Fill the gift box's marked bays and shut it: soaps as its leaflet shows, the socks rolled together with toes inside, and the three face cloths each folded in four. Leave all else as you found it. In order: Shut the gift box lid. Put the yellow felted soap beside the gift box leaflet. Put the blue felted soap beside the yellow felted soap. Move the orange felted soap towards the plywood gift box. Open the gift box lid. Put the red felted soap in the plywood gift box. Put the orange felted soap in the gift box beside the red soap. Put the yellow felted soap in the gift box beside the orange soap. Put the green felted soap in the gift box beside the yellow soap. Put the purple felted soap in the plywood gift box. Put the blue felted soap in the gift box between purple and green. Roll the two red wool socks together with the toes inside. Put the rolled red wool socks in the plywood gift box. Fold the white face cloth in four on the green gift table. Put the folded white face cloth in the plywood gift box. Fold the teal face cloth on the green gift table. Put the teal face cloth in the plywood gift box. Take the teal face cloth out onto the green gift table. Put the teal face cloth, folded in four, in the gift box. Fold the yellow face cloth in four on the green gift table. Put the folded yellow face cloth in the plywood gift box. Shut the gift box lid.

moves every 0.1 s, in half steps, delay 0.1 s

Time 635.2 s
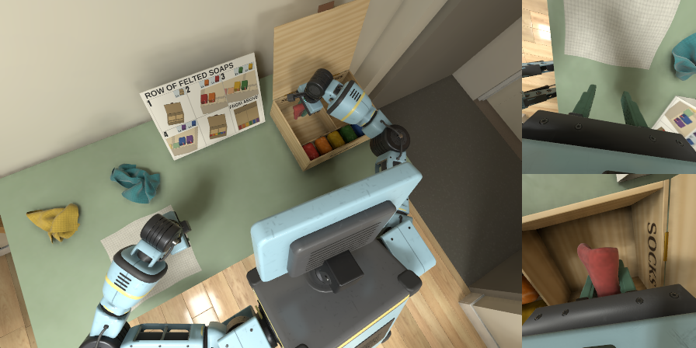C571 R569739400495599510454489588027e631692347 L463721273505599509454495589046e428692202

R502558499511500506500
R503556497511498506500
R505546491506500504500
R504526490503500503500
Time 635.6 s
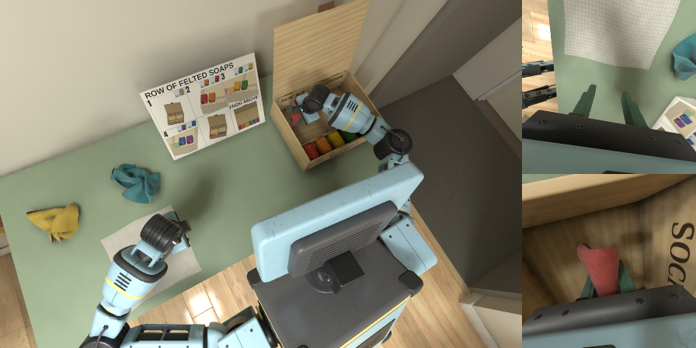C571 R569750400491598518454480586027e637698346 L463721273505599509454495589046e428691202

R503512492
hold
hold
hold
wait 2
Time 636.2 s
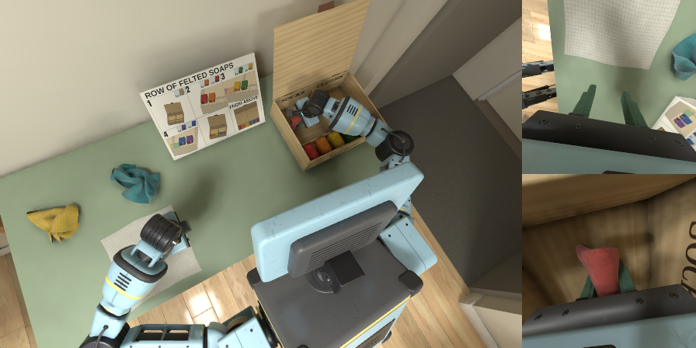C571 R569754398490598519454478586027e640699345 L463721273505599509454495589046e428691202

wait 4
R505500496500500500540
R507498491497500499540
R510496483491500495540
R512496477489500494540
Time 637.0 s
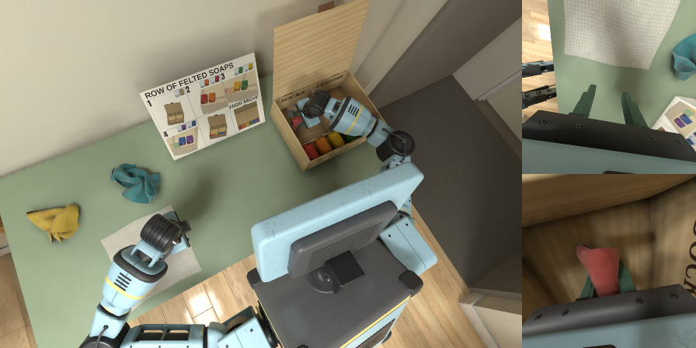C571 R570753397491598518454480587027e640699345 L463721273505599509454495589046e428691202

R512496477489500494540
R512494477489500494540
R511492480488500492539
R508492484489500494500
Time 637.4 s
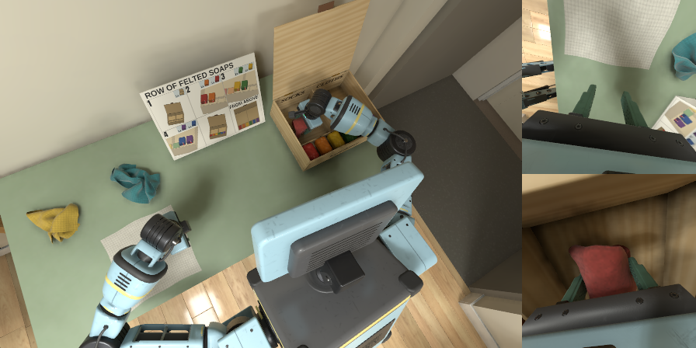C571 R573752391495599509453490588067e641699345 L463721273505599509454495589046e428691202

R504492490491500495500
R504492494494500496500
hold
hold
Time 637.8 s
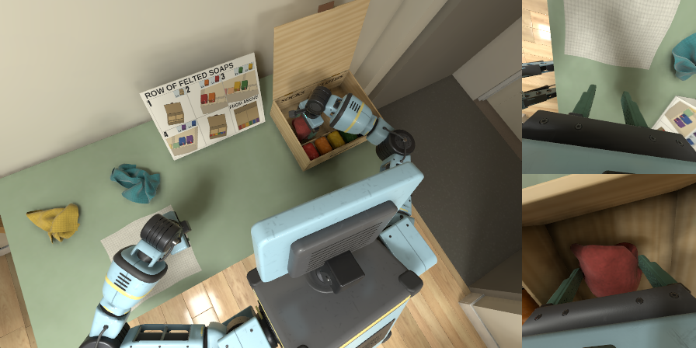C571 R574751389499600503453497588100e639698345 L463721273505599509454495589046e428691202

R500500500
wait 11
R501480497497500499510
R502456495e497476503
R501438497497500499500e496466502
R502428499
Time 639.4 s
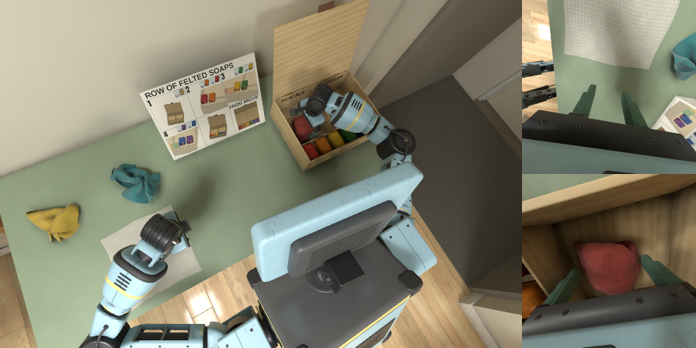C571 R574746389499600502453498588110e639695346 L463721273505599509454495589046e428692202

R498420501497500499500
R498426501
R498440501
R500460500
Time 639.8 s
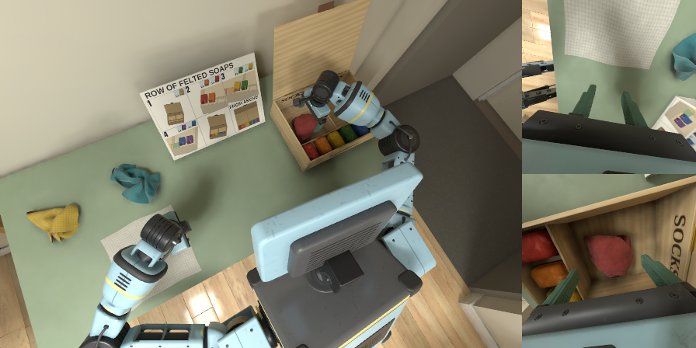C571 R574731389500600500453500588110e637688346 L463721273505599509454495589046e428692202

R500480500
hold
hold
R484498483500500500497 L499500498500500500496
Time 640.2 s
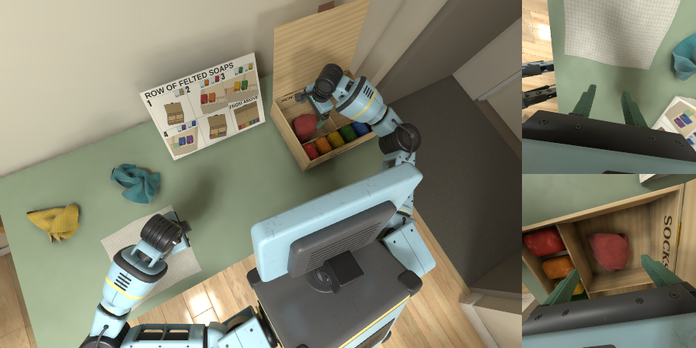C571 R574724389500600500453500588110e636686346 L463721273505599509454495589046e428692202

R467494464 L498502496498500501500
R452490447500500500497e482488503 L498504494
R444490434 L498504494498498501500
R442490429500500500497 L498502494
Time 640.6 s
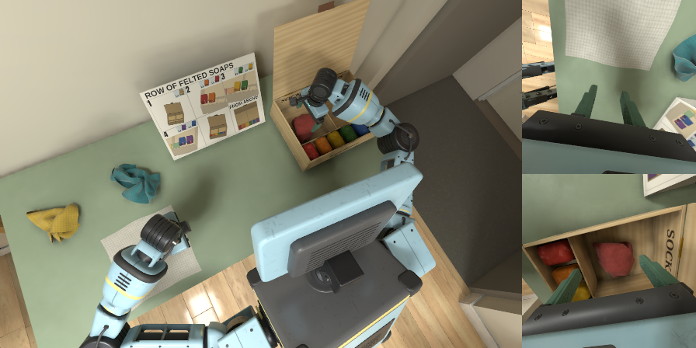C571 R568723382500600500453500588104e634685346 L462722272505600508454495589042e428692202

R444492428 L498502494499500503500
R443494426498500501497 L498504494496500502497
R446496427e464492502 L498504494
R445496426500500500497e458488498 L498502494498498501500
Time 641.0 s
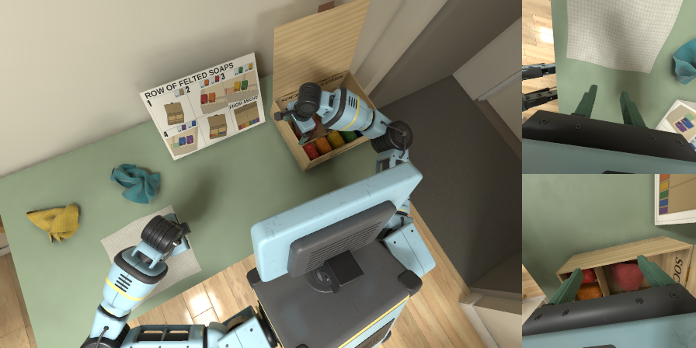C571 R555721366500600500453500588098e627684347 L462722271504600506454496589040e428692202

R447496425e456492499 L497502493
R450500423497498499497e454496498 L497504493498500501500
R450498423e455490495 L498502494496500502500
R450502423500500500497 L498504494
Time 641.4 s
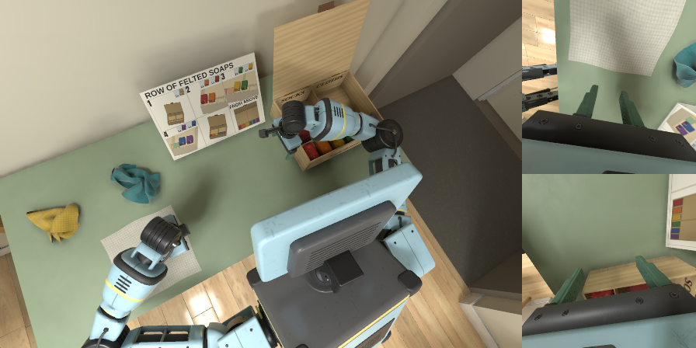C571 R543720349500600500453500588092e618682347 L461723269503600505453497588039e428692200

R452504422 L496504495499498503500
R453504420500498500497 L498504494
R455504419 L498502494498500501500
R457504418498500501497 L498502494496500502500
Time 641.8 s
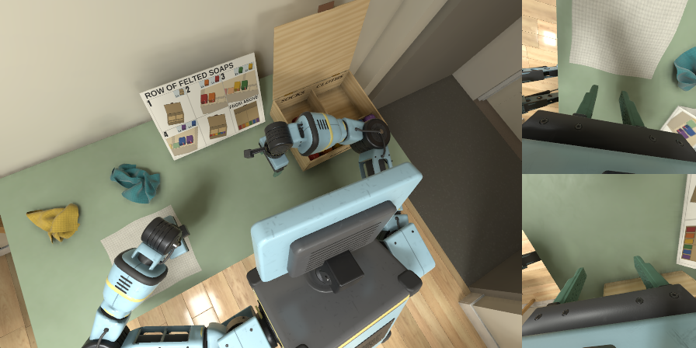C571 R532721332501600500452500588086e606681345 L461724268502600504452497588039e428692200

R459506418e442492481 L498504494
R460508419500498500497e443490478 L498504494498500501500
R461508419e442496476 L497504493498498501500
R461512417500500500497e438498472 L497502493498498501500
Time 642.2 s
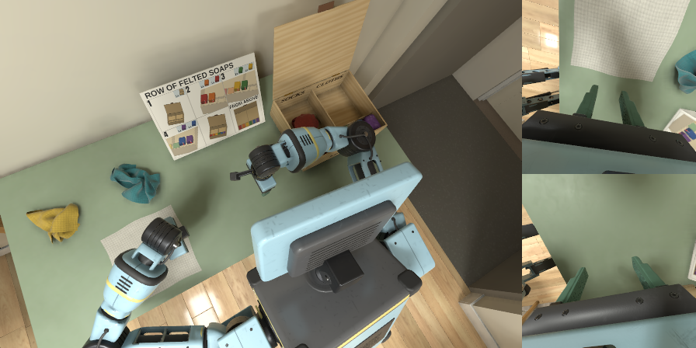C571 R522722314501600500452500588080e593680341 L460724267501600502452499588039e428692200

R464512420e442498470 L498502494498500501500
R474510437499500503497e458500477 L498502494498500501500
R482506458 L498502496
R491502478500498500497
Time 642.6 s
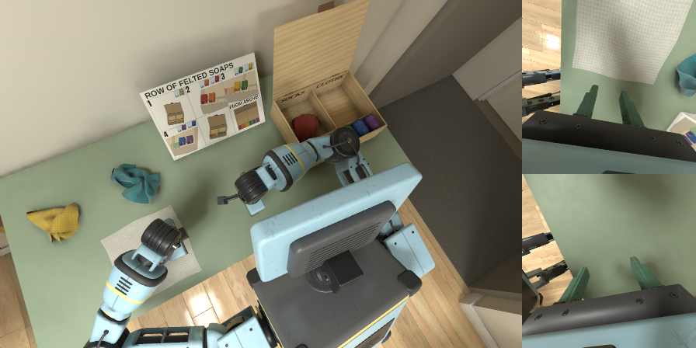C571 R515724298501600500452500588074e580679335 L460725266500600501452500588039e428693199

hold
R500502500500500500497
hold
R500500500498500501497
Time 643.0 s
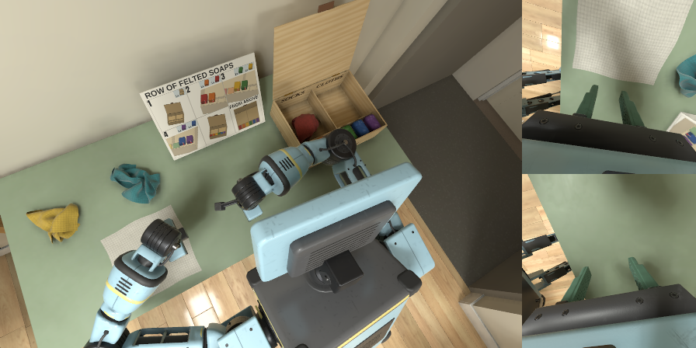C571 R513725294500600500451500587068e578679334 L459725265500600500451500587039e428693199

hold
R500500500500500500497
hold
R500500500500500500497
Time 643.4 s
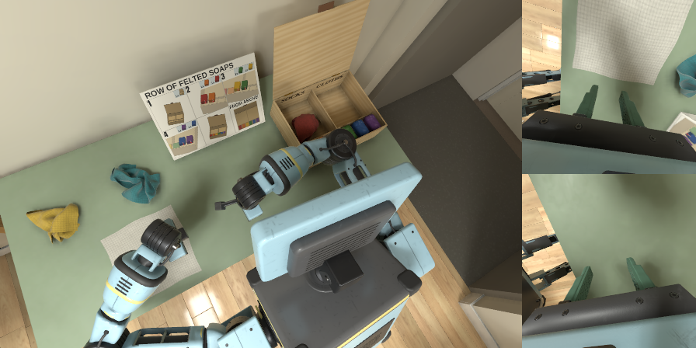C571 R513725294500600500451500587062e578679334 L459725265500600500451500587039e428693199

B500501500
R500500500500500500497 B501504500
R500500500 B501509500
R498500501500500500497 B501515500
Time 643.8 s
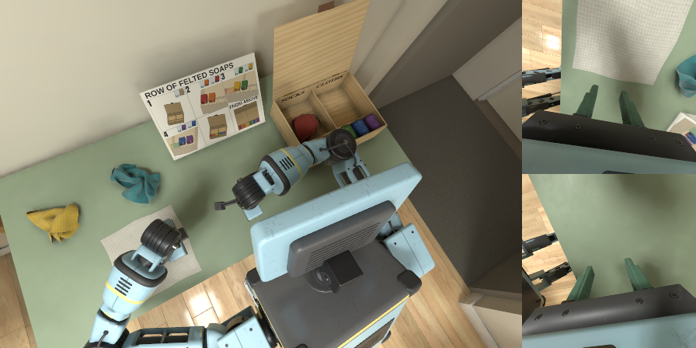C571 R512725294500600500451500587056e578679334 L459725265500600500451500587039e427693198

B502520500
R499500498500500500497 B503523501
B503527501
R500500500500500500497 B504530501
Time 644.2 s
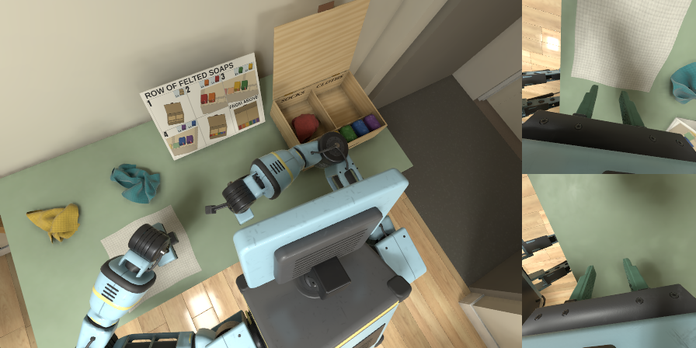C571 R506725291500600500451500587050e570679331 L453725262500600500451500587039e420693195

B504532500
R497500499502500499497 B504534500
B504536501
R500500500500500500497 B504536501
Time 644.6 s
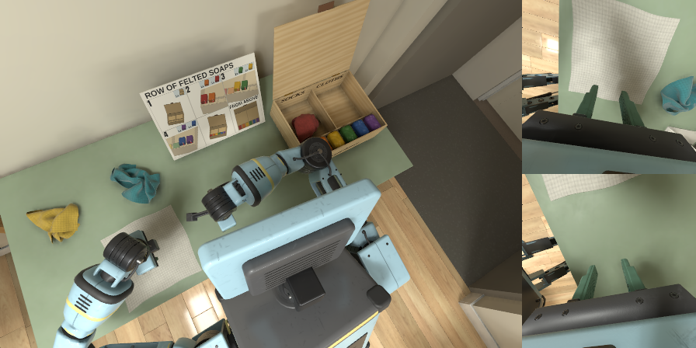C571 R493725286500600500451500587044e557679325 L440725257500600500451500587039e406693189

B504536501
B504535500
B504534500
B504531501
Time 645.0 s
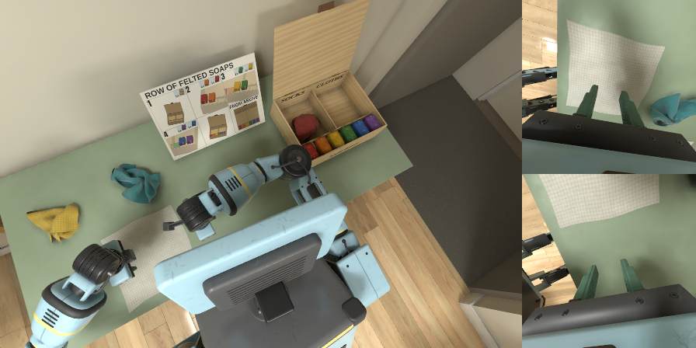C571 R476725279500600500451500587041e542679319 L423725249500600500451500587039e392693183

B503529501
B503526500
B503522500
B502517500
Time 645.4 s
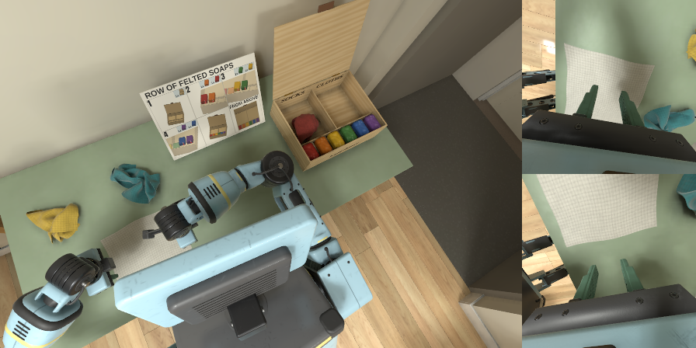C571 R465725274500600500451500587041e529679314 L412725245500600500451500587039e379693177

B501513500
B501508500
L502500499
hold
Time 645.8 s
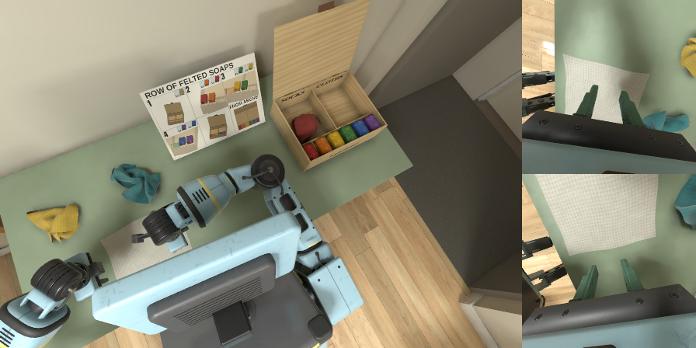C571 R458725271500600500451500587041e524679311 L405725241500600500451500587039e374693175

hold
hold
hold
hold
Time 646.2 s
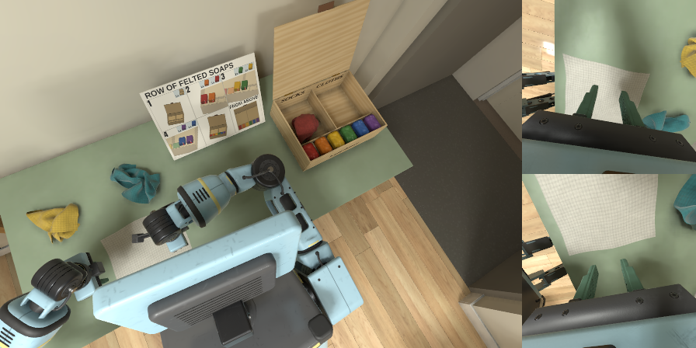C571 R459725271500600500451500587041e524679311 L405725242500600500451500587039e374693175

hold
R500514500 L499516498
R498530501 L498532496
R496544502500498500500 L498546494500498500500
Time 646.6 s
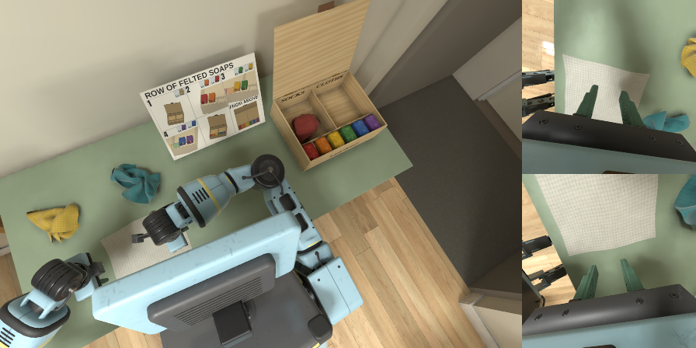C571 R458726271500600500451500587041e524680312 L405726241500600500451500587039e374693174

R497552503 L496554495
R497556503500498500500 L496560495500498500500
R496556502 L498560496
R498556501500498500500 L498558496500498500500
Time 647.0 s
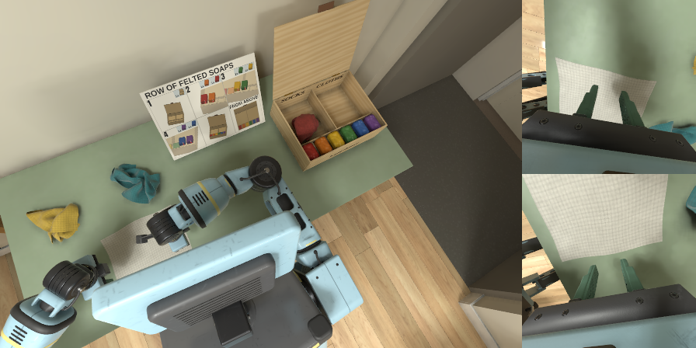C571 R458737272500600500450500586041e523686312 L404738240500600500450500586039e374697171

R500556500e498524501 L498558496
R500556500500498500500 L499560498500498500500
R500554500 L500556500
R500542500 L500546500
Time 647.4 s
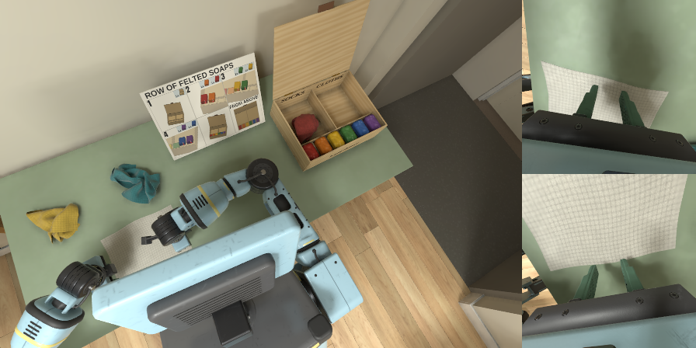C571 R457748272500600500449500586041e523693313 L404750240500600500449500586039e374701169

R500528500 L500532500
R500518500 L500520500
R500512500 L500512500
R500508500 L501508502
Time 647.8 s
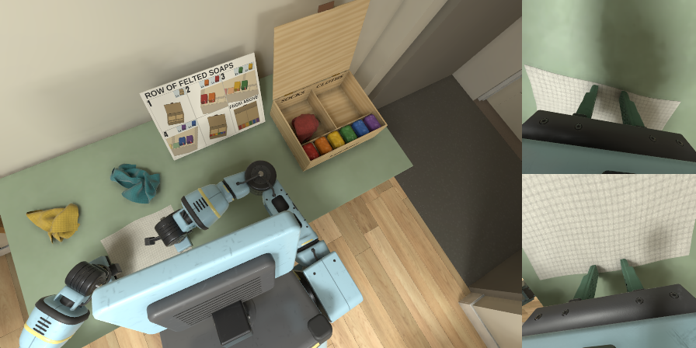C571 R457756272500600500448500586041e522697312 L404759239500600500448500586039e375704168

R500508500500500500497 L501510502
hold
hold
hold
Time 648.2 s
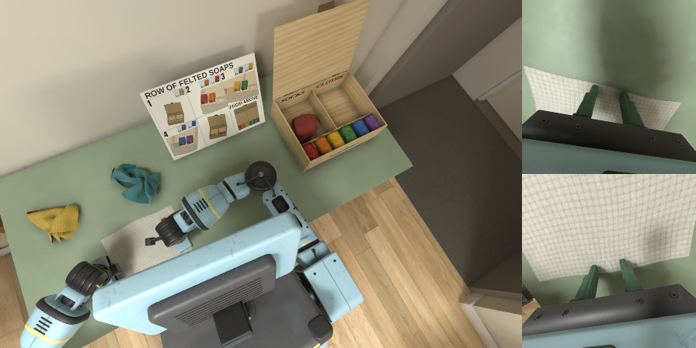C571 R457757272500600500448499586038e522697312 L404759239500600500448500586039e375704168

hold
L500508500e500492500
R501506502 L500506500e500492500
R501504502499500498503
hold
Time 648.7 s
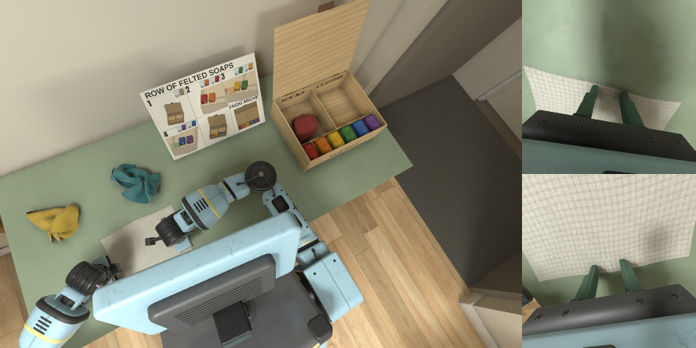C571 R457757272500600500448500586038e523697312 L404759239500600500448500586039e375703168

hold
R500506500500500500497
hold
hold
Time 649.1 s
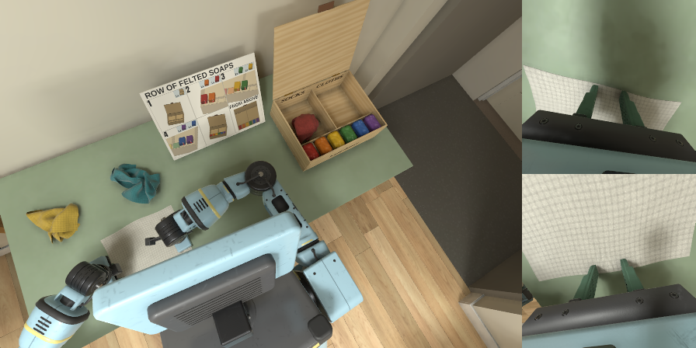C571 R457757272500600500448499586039e522697312 L404759239500600500448500586039e375703168

R501506502499500498497 L500506500500500500497
L500506500500500500496
R502506499499500498497
L501506502500500500497
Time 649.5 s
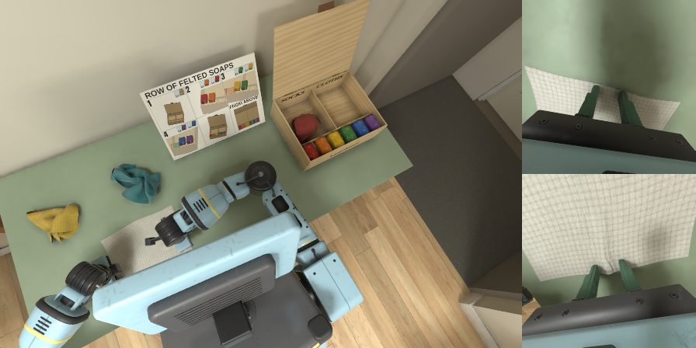C571 R457757272500600500448500586035e522697312 L404759239500600500448500586035e375703168

R500506500500500500497
L498506501500500500497
R503504501499500498497
L500506500500500500497
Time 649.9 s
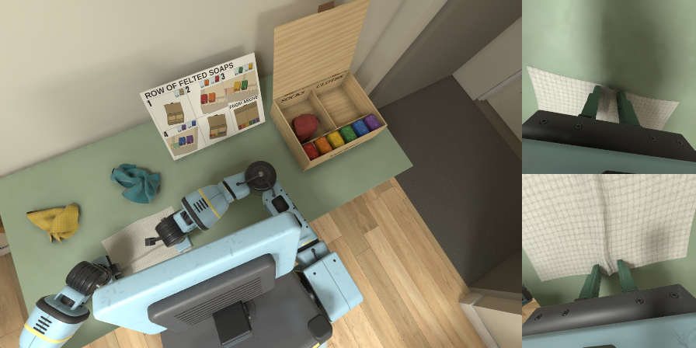C571 R457757272499600501448499586030e522697312 L404759240500600500449500586030e375703169

R500506500499500498497
L500506500500500500497
R500506500500500500497
L500506500500500500497
